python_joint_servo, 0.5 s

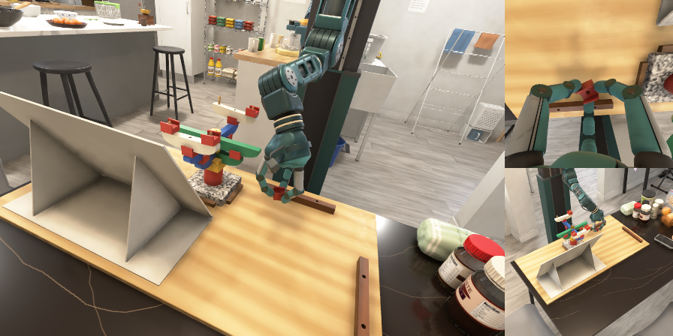R joints 12 4 81 38 -70 107, 434 -7 89, 0 0 -100, -60 -80 0, 26, tips 0 -23 152, 16 9 151, -19 11 152. Torso joints 831. Base. Camera 907 51 444, -81 -23 -54, -34 93 12
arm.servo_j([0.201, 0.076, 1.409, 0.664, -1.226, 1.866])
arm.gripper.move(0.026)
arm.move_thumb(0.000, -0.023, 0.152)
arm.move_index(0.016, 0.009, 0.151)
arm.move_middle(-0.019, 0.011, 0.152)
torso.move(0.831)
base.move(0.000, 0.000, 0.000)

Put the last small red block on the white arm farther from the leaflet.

arm.servo_j([0.312, 0.078, 1.903, 0.642, -1.655, 2.132])
arm.gripper.move(0.010)
arm.move_thumb(0.000, -0.010, 0.146)
arm.move_index(0.007, 0.003, 0.145)
arm.move_middle(-0.004, 0.001, 0.144)
